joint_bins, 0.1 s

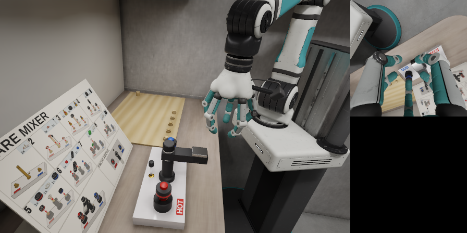R joints -37 -10 119 0 71 47, 359 222 232, 1 0 -100, 98 -19 1, 58, tips 0 -37 147, 34 -11 147, 22 30 146, -22 30 146, -35 -11 146. Torso joints 583. Base. Camera 577 654 501, -17 -86 -48, -99 15 7

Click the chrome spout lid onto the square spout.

127 127 129 128 128 129 93 128 128 128 128 128 128 128 128 128 128 128 128 128 128 128 128 128 128 128
